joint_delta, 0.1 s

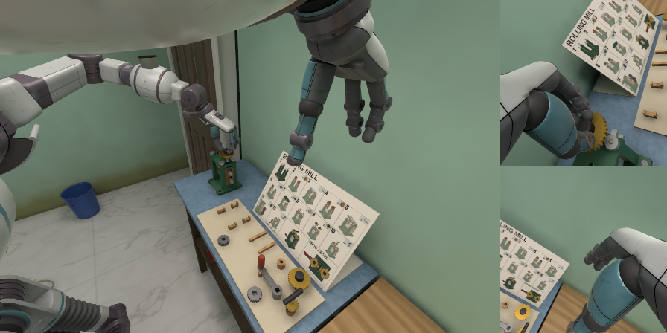R joints 14 120 20 118 -79 60 -140, 579 -381 565, 0 0 -100, 100 0 0, 119, tips 21 -14 152, 30 130 154, 6 130 155. L joints 118 59 -114 108 90 -36 2, 697 217 240, 4 -2 -100, -69 72 -4, 17, tips 21 -38 153, 34 -75 155, 8 -76 154. Torso joints 528. Camera 311 -566 721, 46 70 -56, 83 -55 -1

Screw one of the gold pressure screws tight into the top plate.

R501499500501500500500500t500500500 L495499499499495504502486t502480494i498512496m500510496
